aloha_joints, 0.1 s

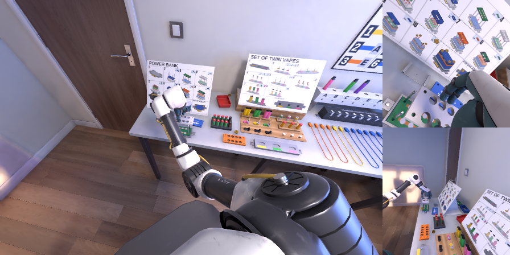R joints 32 -2 92 -25 -95 36, 553 -287 127, -2 2 -100, 72 -69 -3, 41, tips 13 18 125, 24 72 125, 6 75 126, -10 43 56, -22 42 51. Torso joints 348. Base. Head -32 47. Camera 77 -45 646, 55 -36 -75, -53 -85 2
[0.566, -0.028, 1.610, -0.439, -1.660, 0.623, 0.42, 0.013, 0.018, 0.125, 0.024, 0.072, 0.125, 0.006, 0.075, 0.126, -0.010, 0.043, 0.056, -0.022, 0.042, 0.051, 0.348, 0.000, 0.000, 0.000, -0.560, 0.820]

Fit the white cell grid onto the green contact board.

[0.536, -0.045, 1.633, -0.485, -1.620, 0.630, 0.27, 0.016, 0.038, 0.120, 0.023, 0.063, 0.123, 0.006, 0.065, 0.123, -0.010, 0.042, 0.056, -0.021, 0.041, 0.051, 0.348, 0.000, 0.000, 0.000, -0.559, 0.821]
